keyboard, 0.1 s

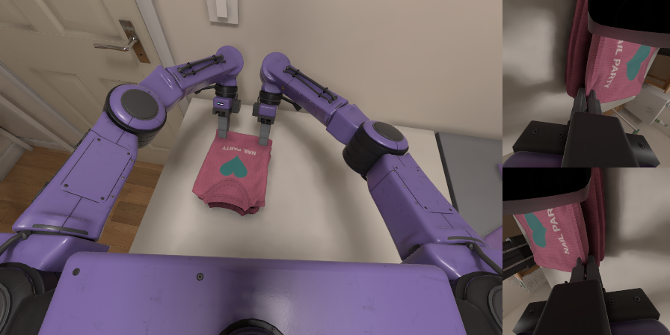R 40 585 396, -12 83 -54, 18 55 81, 8. L -92 586 426, -12 83 -54, -18 -55 -81, 8. Base. Head 2 63. Camera 1470, 0 89 45, 100 0 0

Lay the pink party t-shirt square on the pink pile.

R> z22 L> z22
